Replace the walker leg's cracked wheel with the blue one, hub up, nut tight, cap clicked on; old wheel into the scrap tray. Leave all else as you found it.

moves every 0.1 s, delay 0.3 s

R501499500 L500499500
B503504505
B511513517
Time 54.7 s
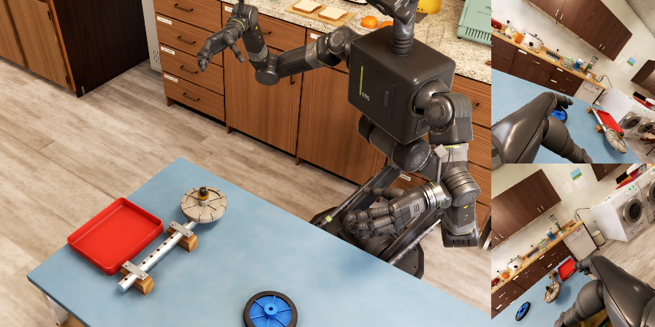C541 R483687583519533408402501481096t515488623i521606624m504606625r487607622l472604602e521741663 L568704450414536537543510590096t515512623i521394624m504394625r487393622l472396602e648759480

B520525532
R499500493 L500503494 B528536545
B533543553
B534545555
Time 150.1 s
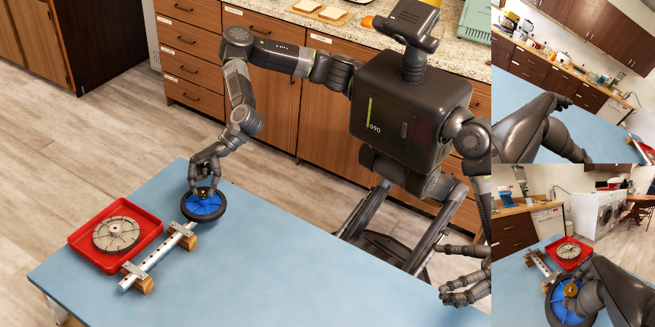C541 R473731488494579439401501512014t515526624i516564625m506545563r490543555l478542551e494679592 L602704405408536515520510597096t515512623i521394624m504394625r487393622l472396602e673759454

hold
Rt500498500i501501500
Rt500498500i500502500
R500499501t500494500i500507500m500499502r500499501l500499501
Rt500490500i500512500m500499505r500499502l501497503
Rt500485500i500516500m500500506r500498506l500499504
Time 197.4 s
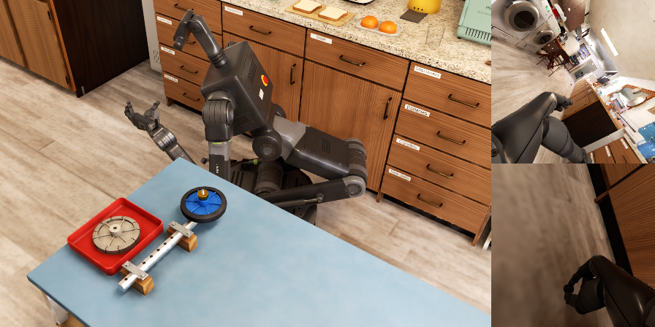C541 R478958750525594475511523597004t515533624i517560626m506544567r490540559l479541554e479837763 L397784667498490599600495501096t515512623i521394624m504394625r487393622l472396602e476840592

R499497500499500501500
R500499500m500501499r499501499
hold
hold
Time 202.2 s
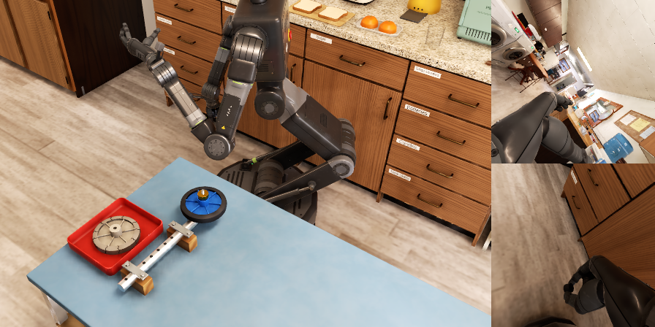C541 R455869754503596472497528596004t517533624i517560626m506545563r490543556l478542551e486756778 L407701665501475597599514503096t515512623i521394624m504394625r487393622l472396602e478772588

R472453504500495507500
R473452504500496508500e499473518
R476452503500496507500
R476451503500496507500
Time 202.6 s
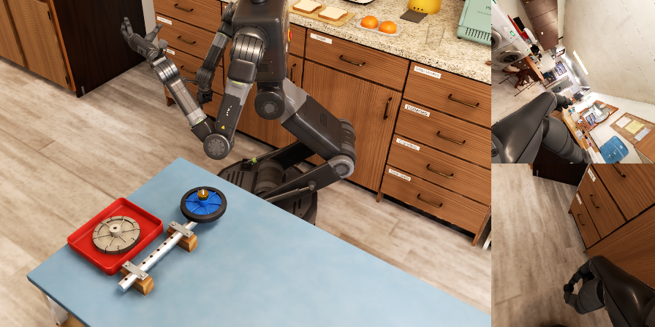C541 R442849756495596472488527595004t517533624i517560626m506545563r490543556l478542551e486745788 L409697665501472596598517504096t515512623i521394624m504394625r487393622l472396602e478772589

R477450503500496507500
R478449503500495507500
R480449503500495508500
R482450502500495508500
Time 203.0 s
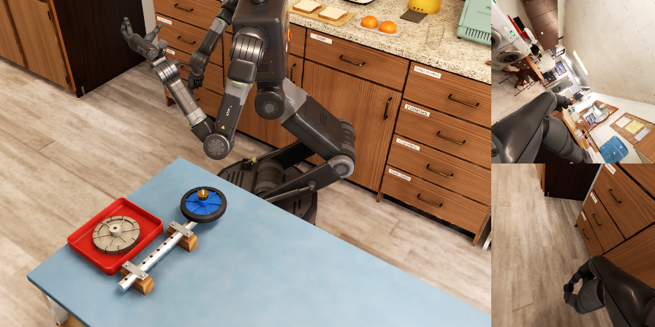C541 R431829758486595471480526595004t517533624i517560626m506545563r490543556l478542551e486734795 L409697665501472596598517504096t515512623i521394624m504394625r487393622l472396602e478772589

R482448502500495509500
R483448502500495508500
R485448501500495508500
R486448501500495508500e509478508
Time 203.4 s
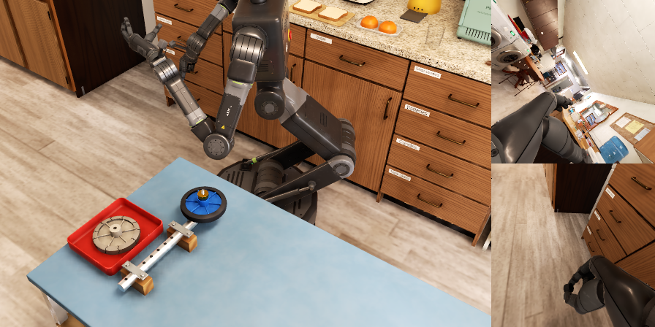C541 R423807759478593470470523593004t517533624i517560626m506545563r490543556l478542551e489725800 L409697665501472596598517504096t515512623i521394624m504394625r487393622l472396602e478772589

R487448501500496508500
R488448500500496508500
R489447500500495508500
R489447500500495508500
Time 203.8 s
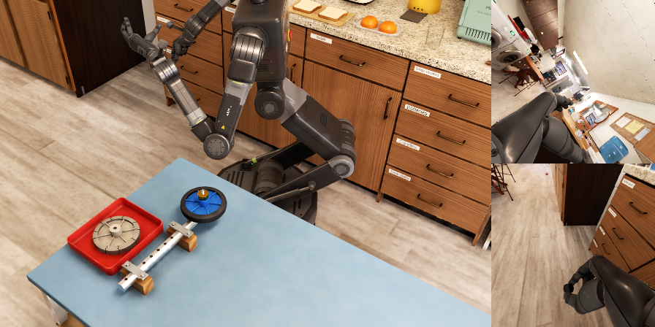C541 R416785760469590468461518590004t517533624i517560626m506545563r490543556l478542551e493715804 L409697665501472596598517504096t515512623i521394624m504394625r487393622l472396602e478772589

R489446500500495508500
R490446500500495508500
R490447500500495508500
R490447500500495508500
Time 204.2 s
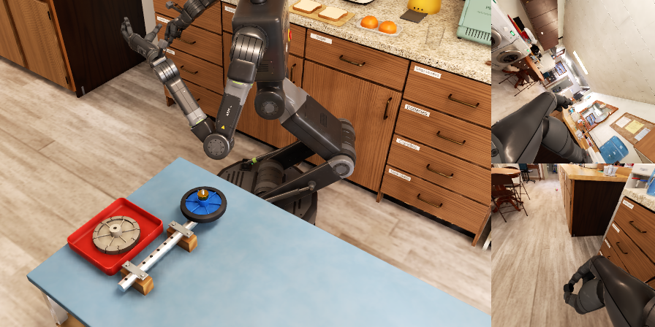C541 R411762760461585466453513587004t517533624i517560626m506545563r490543556l478542551e498708807 L409697665501472596598517504096t515512623i521394624m504394625r487393622l472396602e477772589

R490447500500496508500
R490447500500496508500e503487501
R490450500500496507500
R491454500500496507500
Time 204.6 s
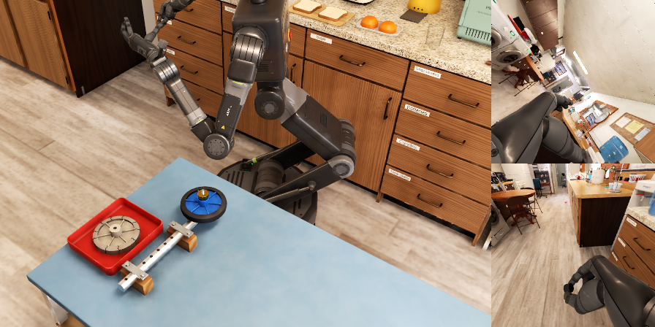C541 R406740760454581463446507584004t517533624i517560626m506545563r490543556l478542551e501703808 L409697665501472596598517504096t515512623i521394624m504394625r487393622l472396602e478772589

R493463500500496506500
R495475500500497504500
R497487500
hold
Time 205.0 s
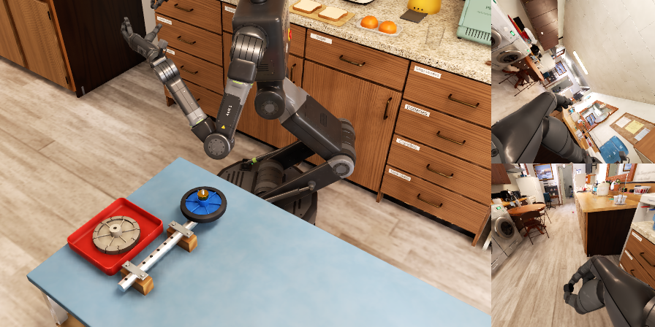C541 R402719760448575460440501580004t517533624i517560626m506545563r490543556l478542551e502699808 L409697665501472596598517504096t515512623i521394624m504394625r487393622l472396602e478772589

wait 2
R501499499
hold
R501499498
hold
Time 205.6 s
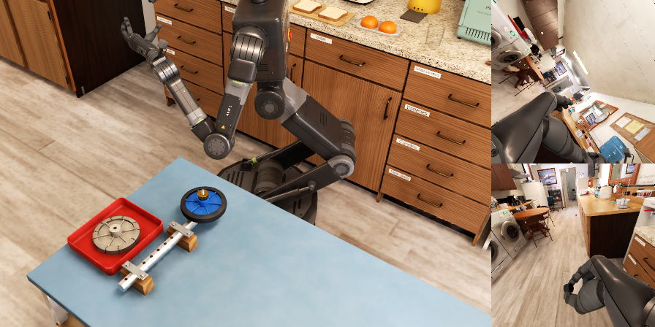C541 R401715760447574459439500579004t517533624i517560626m506545563r490543556l478542551e501698808 L409697665501472596598517504096t515512623i521394624m504394625r487393622l472396602e478772589

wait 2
B499502502
B494508507
B488516516
B481525525
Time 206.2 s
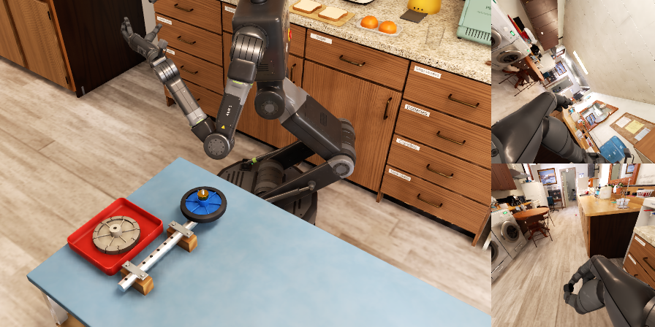C541 R401715760447574459439500579004t517533624i517560626m506545563r490543556l478542551e501698808 L409697665501472596598517504096t515512623i521394624m504394625r487393622l472396602e478772589

B475533534
R502497496 B469541541
B464546546
B461549550
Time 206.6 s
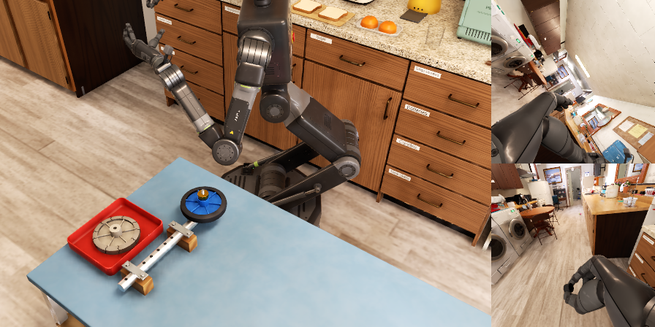C541 R401715745450574456435501576004t517533624i517560626m506545563r490543556l478542551e499698800 L414697650496472596598517509096t515512623i521394624m504394625r487393622l472396602e486772580

B459551552
B458553554
B459552553
B462549550
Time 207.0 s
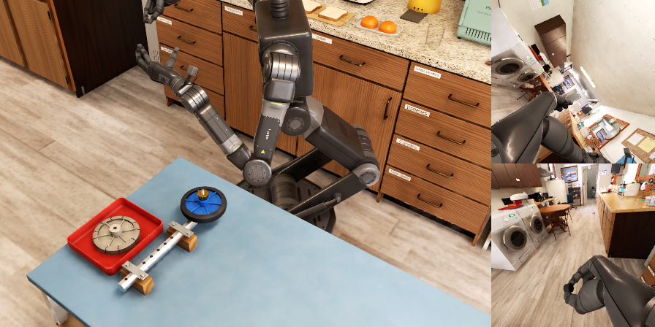C541 R405714705456574449425500566004t517533624i517560626m506545563r490543556l478542551e495698776 L432697613482472594596517523096t515512623i521394624m504394625r487393622l472396602e511772556

B465544546
B469539540
B474533534
B481525525
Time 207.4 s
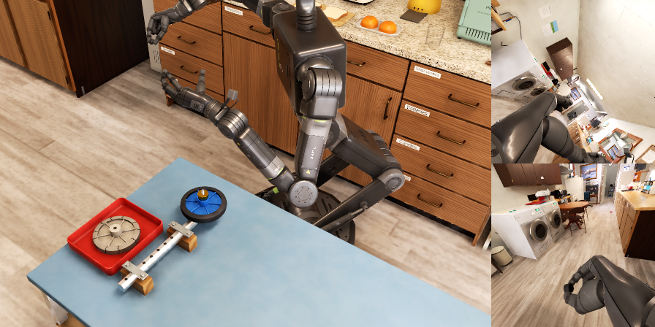C541 R417714664464574443415500553004t517533624i517560626m506545563r490543556l478542551e494698747 L457697577468472590591517538096t515512623i521394624m504394625r487393622l472396602e544772533

B488516516
B495508508
B498506506
B498514511
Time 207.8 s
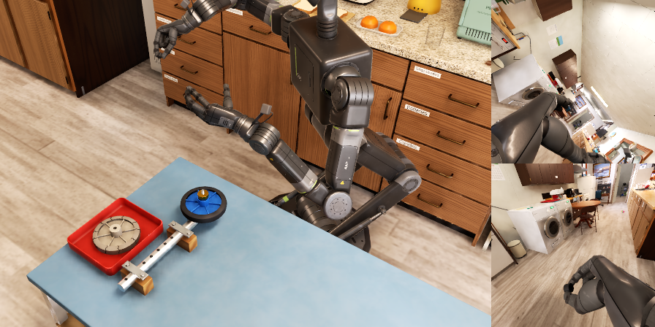C541 R427714640469574440411500545004t517533624i517560626m506545563r490543556l478542551e496698729 L475697558460472587587518546096t515512623i521394624m504394625r487393622l472396602e567772520

B496526521
B494537531
B491546539
B489554545
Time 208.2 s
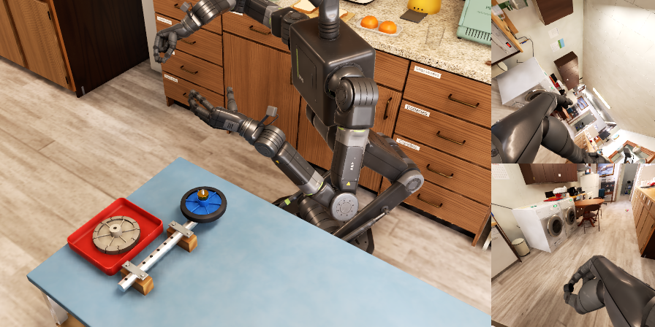C541 R427715634472574439410501543004t517533624i517560626m506545563r490543556l478542551e496698723 L477697553457473586586517548096t515512623i521394624m504394625r487393622l472396602e573772517

B488559549
B487563553
B486565555
B486564555
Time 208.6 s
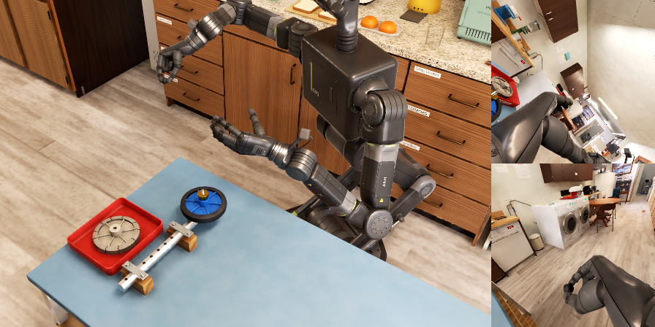C541 R437714596479574436405500531004t517533624i517560626m506545563r490543556l478542551e493698697 L497697522447472580579517558096t515512623i521394624m504394625r487393622l472396602e594771500

B486563554
B488558549
B489552543
B491545538
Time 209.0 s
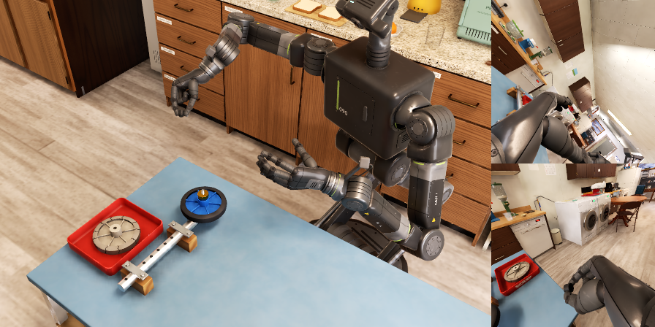C541 R456715550490574434401500515004t517533624i517560626m506545563r490543556l478542551e495698660 L528697487435472570569517571096t515512623i521394624m504394625r487393622l472396602e626772482

B493535530
B496524521
B498513511
hold
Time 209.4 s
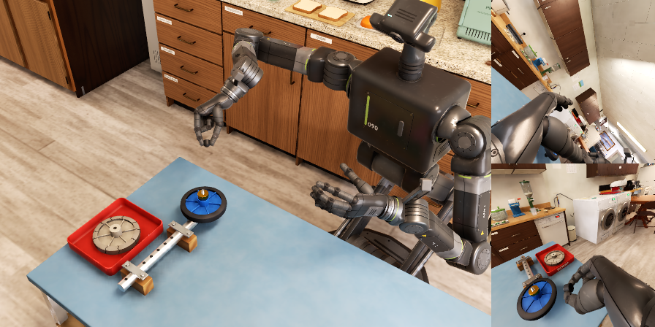C541 R477714518498574433400500503004t517533624i517560626m506545563r490543556l478542551e502698629 L555697464426472562559517579096t515512623i521394624m504394625r487393622l472396602e655772471

hold
hold
hold
hold
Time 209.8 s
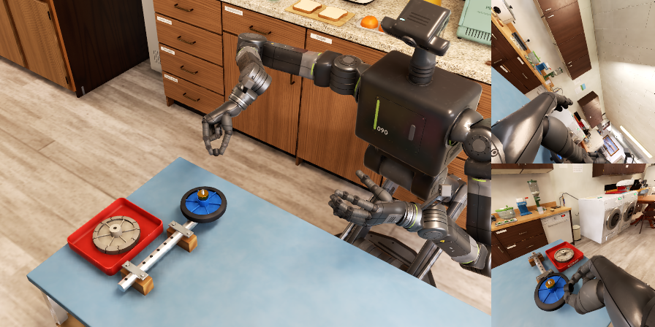C541 R481714511500574433400500500004t517533624i517560626m506545563r490543556l478542551e504698620 L561697459425472560557517580096t515512623i521394624m504394625r487393622l472396602e663772468

R505491495499497500500 L510499492500497500500
R509487490499494499500 L519499484500493500500
R518492479498490499500 L528500475500490500500
R526501470497487499500 L535500469500487500500
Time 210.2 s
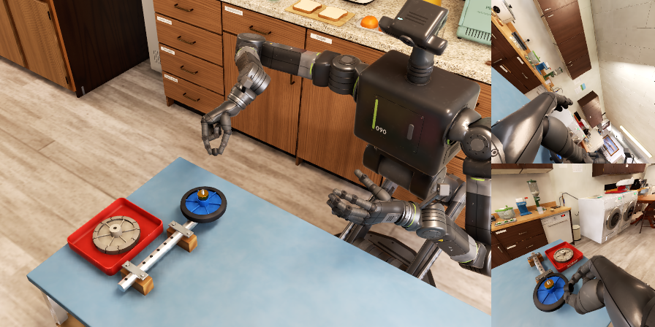C541 R481714511500574433400500500004t517533624i517560626m506545563r490543556l478542551e504698621 L561697459425472559557517580096t515512623i521394624m504394625r487393622l472396602e663772468

R530511465497485499500 L538500466500486500500
R530518463497484499500 L539500465501486500500
R530522463496484498500 L539500465501485501500
R530524464496484498500 L539500465500485501500
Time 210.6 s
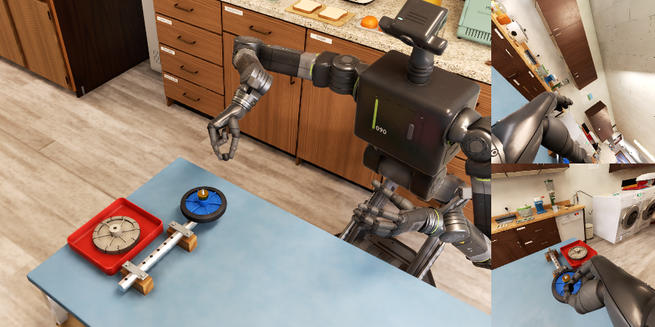C541 R490713502512572431401502484004t517533624i517560626m506545563r490543556l478542551e502698616 L574697448416473546543518589096t515512623i521394624m504394625r487393622l472396602e672771471

R529526465496484498500e494511475 L538500465500485500500
R528528466496484498500 L538500465500485500500
R527530467496484499500t502516495i501486495 L538500465500485501500
R526532467496484499500 L538500465500485500500
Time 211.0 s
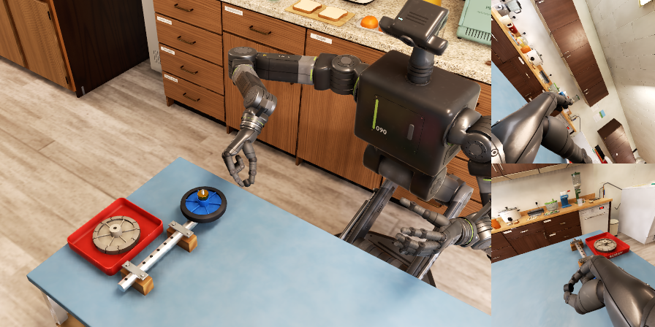C541 R503723486531568433408503460004t517533624i517560626m506545563r490543556l478542551e498703606 L590697432408472527523517596096t515512623i521394624m504394625r487393622l472396602e684770476

R525534468497484498500 L535500467500486500500
R524535471497485498500 L531500471501487500500
R521536474496486498500 L525500478501490501500
R516535479496487499500 L517499485500493501500
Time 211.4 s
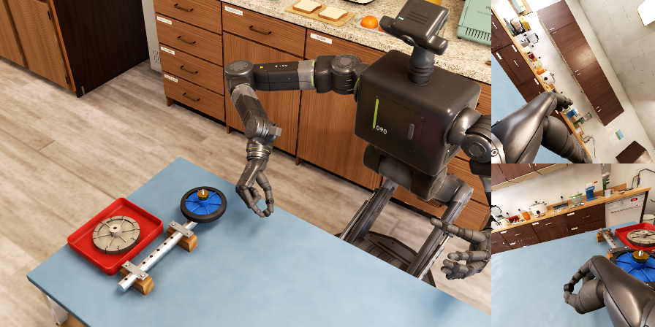C541 R516736472548564439420502439004t517534624i515560626m507545563r490543556l478542551e497710595 L606697417404473507502518598096t515512623i521394624m504394625r487393622l472396602e690769481

R509529488497490499500 L508499493
R503520495499494499500e499499491
R500513499499497500500e499498495 L500499501
R500509500
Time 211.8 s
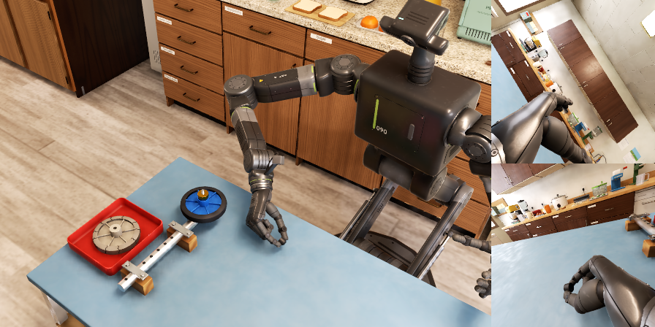C541 R525751462561560448435500424004t518534624i515560626m507545563r490543556l478542551e497717584 L615698408404472494489517598096t515512623i521394624m504394625r487393622l472396602e691769482

R500505501t500515495
hold
hold
hold
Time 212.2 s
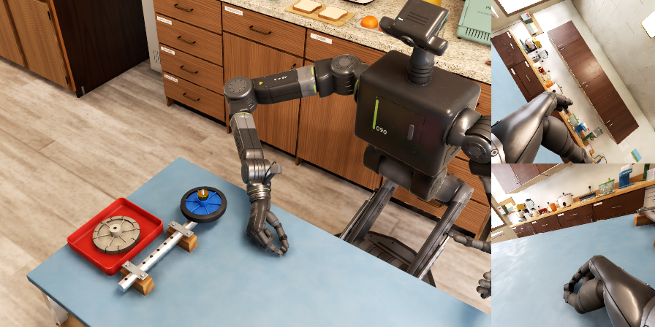C541 R525756461563559450438499421004t518534624i515560626m507545563r490543556l478542551e497717581 L616697407404472494489517598096t515512623i521394624m504394625r487393622l472396602e691769482

hold
L499499501
L498499501
hold
hold
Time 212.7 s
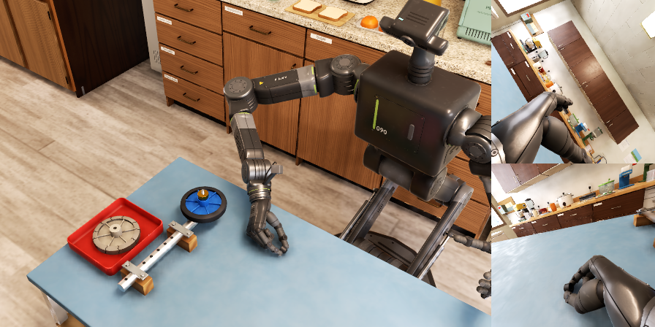C541 R525756461563559450438499422004t517534624i515560626m507545563r490543556l478542551e497717581 L616698408404472494489517598096t515512623i521394624m504394625r487393622l472396602e691769482

hold
R500503501t499514495
R500505501
hold
hold
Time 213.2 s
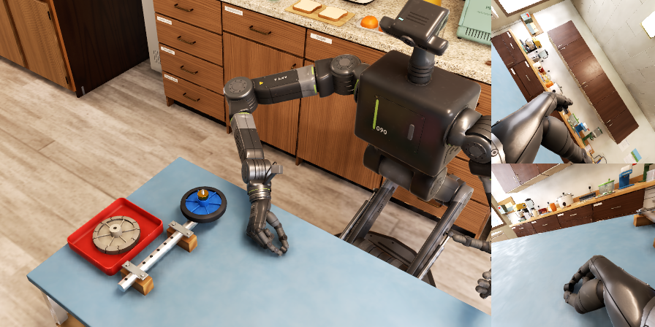C541 R525756461563559450438499422004t517534624i515560626m507545563r490543556l478542551e497717581 L615698408404472494489517598096t515512623i521394624m504394625r487393622l472396602e690770482

hold
Rt500508498i501492498
Rt501500500i500499500
Rt500499500i500501500
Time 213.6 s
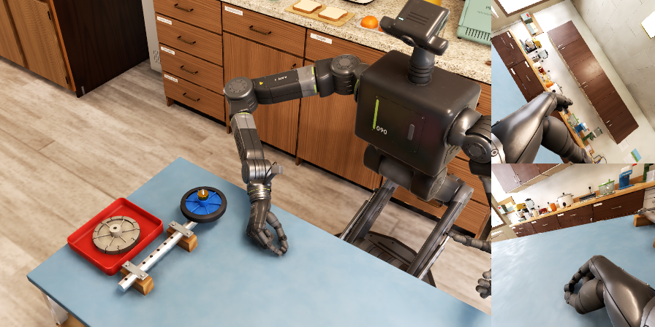C541 R525756461562560450438499422004t515534624i515560626m507545563r490543556l479542551e497717581 L615697408404472494489517598096t515512623i521394624m504394625r487393622l472396602e690770482

Rt500498500i500501500
Rt500498500i500502500
Rt500498500i500503500
Rt500492500i500509499m500498503r500498504l500499503
Rt500490500i500510499m500497505l500498504
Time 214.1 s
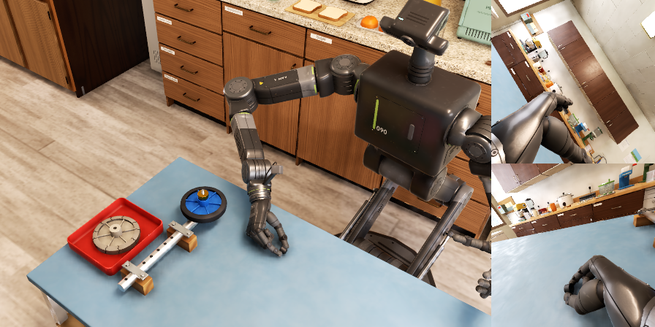C541 R525756461562560450438499422007t516532624i515562626m507545563r490543556l479542551e497717581 L615698408404472494489517598096t515512623i521394624m504394625r487393622l472396602e690770482

Rt500492500m500499507r500498507l500498508
Ri500503500m500500506l499499507
Rm500501506l499499507
Rr500500502l499500506
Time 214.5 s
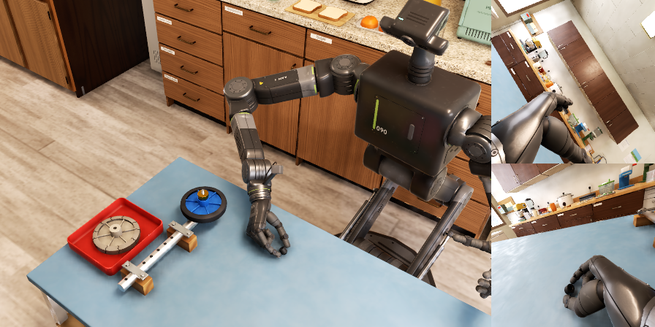C541 R525756461562560450438499422016t515525624i515569626m507543565r490541558l479540552e497718581 L615697408404472494489517598096t515512623i521394624m504394625r487393622l472396602e690770482

Rr500500502l499500506
Rr500500502l499501506
Rm500500501l498501505
Rl498502503
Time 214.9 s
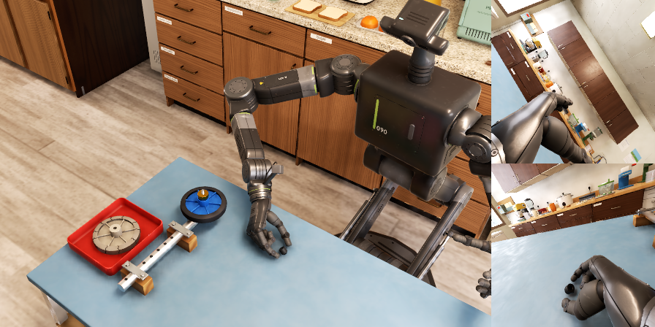C541 R525756461562560449438499422022t515521624i515573626m507543573r490541564l479538559e497718581 L615697408404472494489517598096t515512623i521394624m504394625r487393622l472396602e690770482

hold
hold
R501502500506500504500
R502499499510500510500
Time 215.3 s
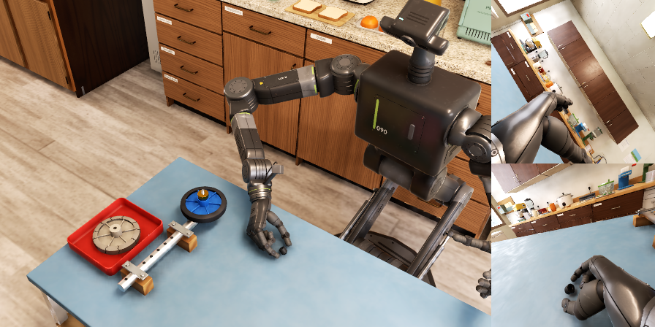C541 R525756461562560449438499422022t515521624i515573626m507543574r490541566l478538563e497718581 L615697408404472494489517598096t515512623i521394624m504394625r487393622l472396602e690770482

R503496497511500513500l500501500
R503495497512500514500l501500498
R503495498512500514500
R503496499512500515500l501500498
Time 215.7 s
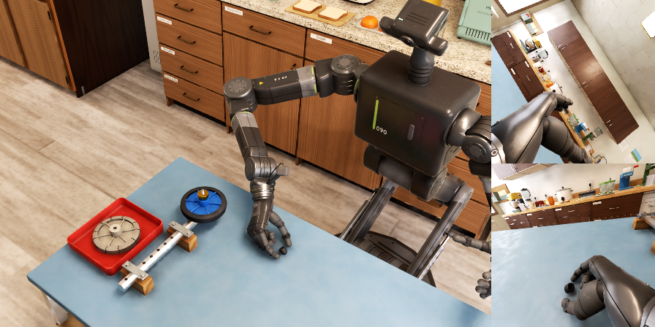C541 R525757461556570455438500422022t516521624i515573626m507543574r490541566l477540564e497716579 L615698408404472494489517598096t515512623i521394624m504394625r487393622l472396602e690770482

R503496498512500515500l501500498
R503496498512500515500
R503498498512500514500 L500499501
R503498498512500515500l500499499
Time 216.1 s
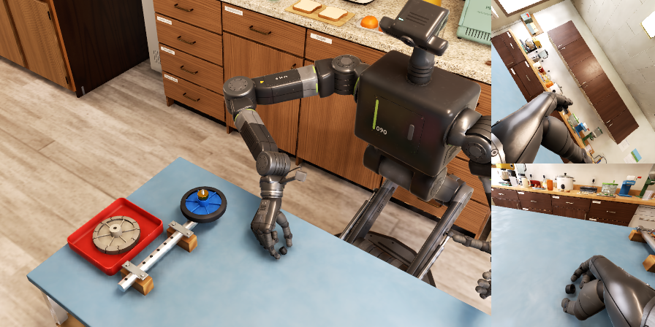C541 R526756460538587469438500422022t516521624i515573626m507543574r490541566l478540562e497710571 L615698408404472494489517598096t515512623i521394624m504394625r487393622l472396602e690770482

R503498498512499515500
R504498498512499515500
R504499498512500515500
R503499498511500514500
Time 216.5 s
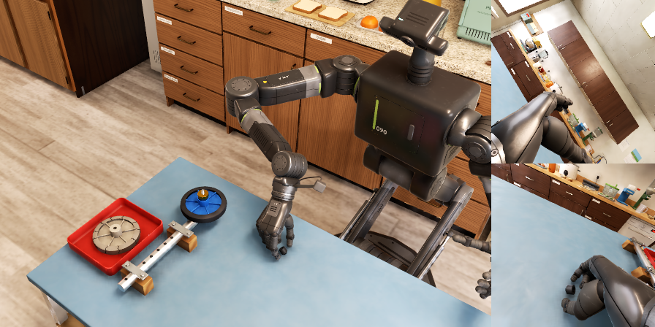C541 R526755460518597486438500422022t516521624i515573626m507543574r490541566l479539561e498703559 L615698408404472494489517598096t515512623i521394624m504394625r487393622l472396602e690770482

R502499499507500509500
hold
hold
hold
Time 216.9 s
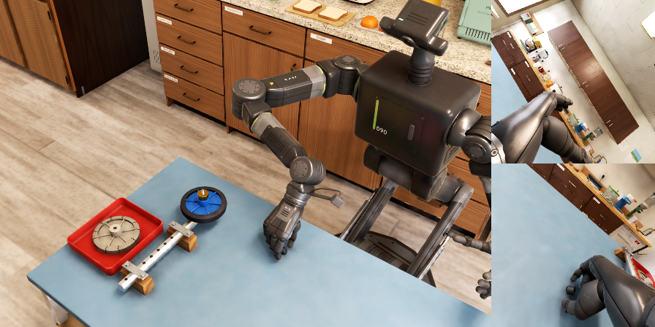C541 R527755459498600502438500422022t516521624i515573626m507543574r490541566l478539560e503697547 L615698407404472494489517598096t515512623i521394624m504394625r487393622l472396602e690770482

hold
hold
hold
hold
R499500502
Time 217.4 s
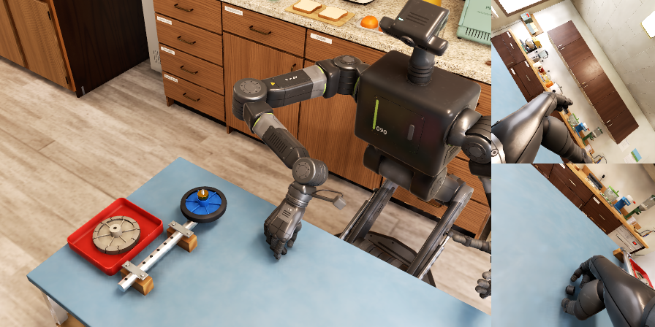C541 R527755459497600503438500422022t516521624i515573626m507543574r490541566l478539560e504697546 L615698408404472494489517598096t515512623i521394624m504394625r487393622l472396602e690770482

hold
R499499502
hold
hold
R499500502t500505500i500494500
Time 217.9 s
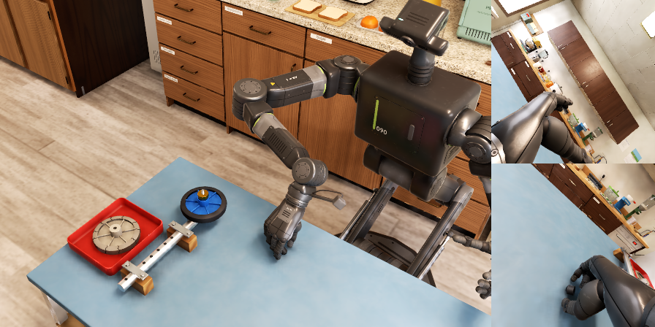C541 R527756459497600503438500422022t516521624i515573626m507543574r490541566l478539560e504697546 L615698407404472494489517598096t515512623i521394624m504394625r487393622l472396602e690770482

R498500502
Ri500494500
Rt500504500i500494500
Rt499504500i500494500
Rt499504500i500494500
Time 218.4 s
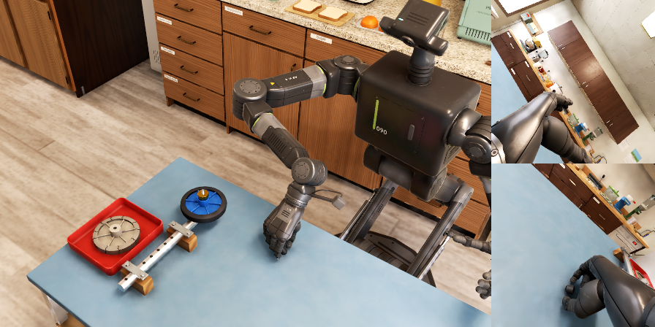C541 R526756459497600503438500422015t516525624i515568626m507543574r490541566l478539560e503697546 L615698407404472494489517598096t515512623i521394624m504394625r487393622l472396602e690770482

Rt499504500i500493500
Rt500504500i501493500
Rt501500500i500496500
Rt501505499i501494498m500500499l501500499
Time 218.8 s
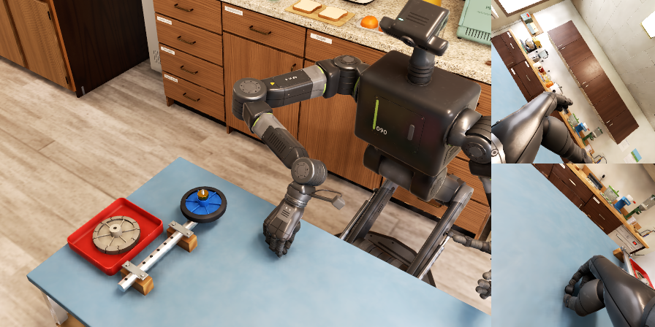C541 R526756459497600503438500422008t515529624i516561626m507543574r490541566l478539560e503697546 L615698407404472494489517598096t515512623i521394624m504394625r487393622l472396602e690770482

Rt501509497i501491496m500500497r500500497l501500497
Rt501513496i502489495
R500499502499500499500m500500497r500500497
R499498502495500494500t501513496i502488496m500500497r500500497l501500497
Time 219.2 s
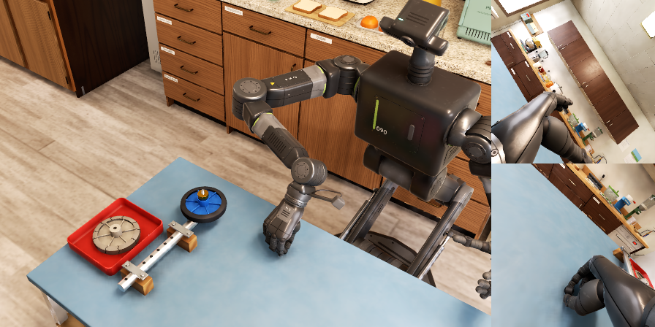C541 R526756459497600503438500422007t515529625i516558626m507543574r490541566l479539560e503697546 L615698407404472494489517598096t515512623i521394624m504394625r487393622l472396602e690770482

R498498503491500489500m500500497
R497498504489500487500t501512497m500500497r500500497e490509525
R497498503489500486500m500500497r500500497l500500498
R497499503489500486500
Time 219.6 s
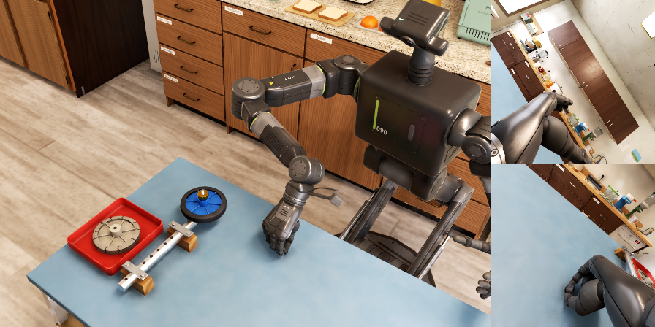C541 R526755459503600498438500422005t515531624i516558625m507543570r490540562l479539556e502698548 L615698407404472494489517598096t515512623i521394624m504394625r487393622l472396602e690770482

R498499503489500486500m500500497r500501497l500500498
R498500503489500486500
R497501503489500486500t502512497m500500497l500501498
R497502503489500486500
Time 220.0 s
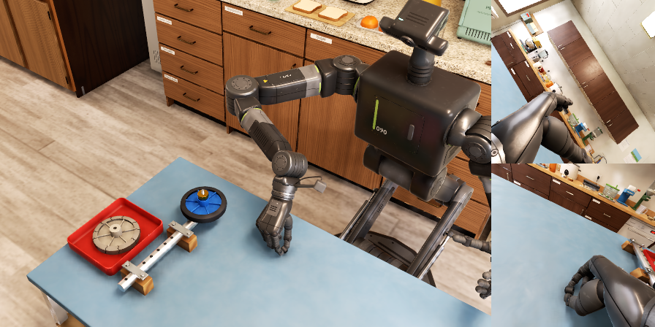C541 R526755460522596483438500422005t515530624i516558626m507544567r491540559l479539554e498702559 L615698408404472494489517598096t515512623i521394624m504394625r487393622l472396602e690770482

R497502503488500487500m500501498r499501499
R498503503488500487500
R498503502490500487500r499501499l500501500
R498502501494501491500
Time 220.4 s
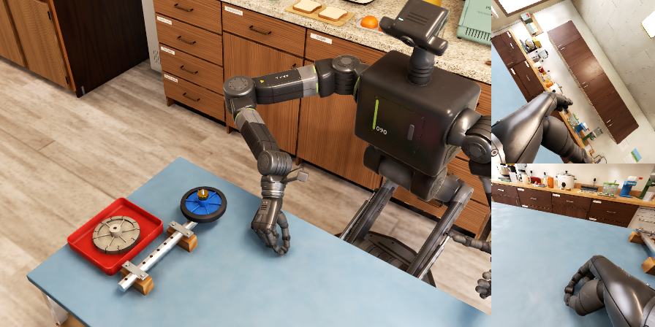C541 R526755460541585468438501421005t515530624i516558626m507544564r491541557l479540552e497709569 L615698408404472494489517598096t515512623i521394624m504394625r487393622l472396602e690770482

R499500501
R501499501499500500500r500501500l500501499
hold
hold
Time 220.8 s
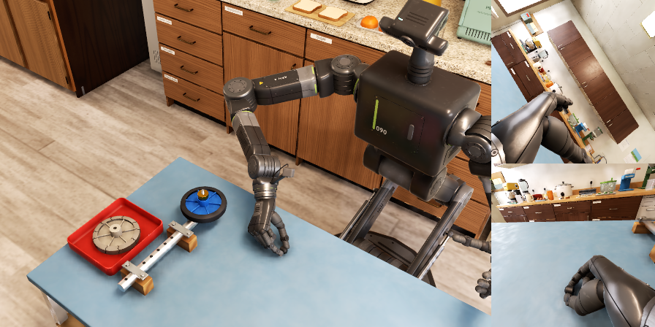C541 R525756460553574458438501422006t515530624i516558626m507545563r490542556l478541551e497715576 L615697408404472494489517598096t515512623i521394624m504394625r487393622l472396602e690770482

Rt501510497i501491497
Rt500503499i500497499
Rt500499500i500501500
Rt500499500i500501500
Rt500498500i500502500
Rt500498500i499502500
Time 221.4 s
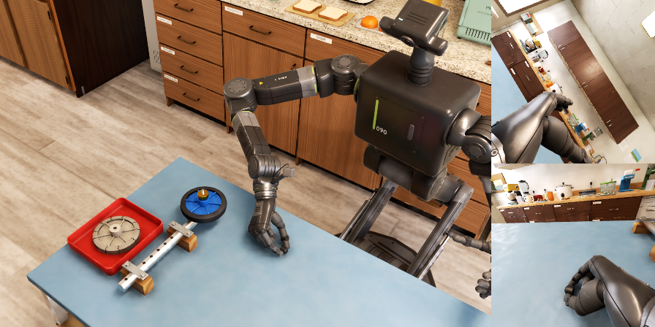C541 R526756460553574458438500422007t515530624i516558626m507545563r490543556l478542551e497715576 L615698408404472494489517598096t515512623i521394624m504394625r487393622l472396602e690770482

Rt500494500i499507500m500500502r500499501l500499501
Rt500491500i499512500m500498504r500500503l500499504
Rt501494500m500499507r500498506l501498506
Rm500500504r500499503l501500504
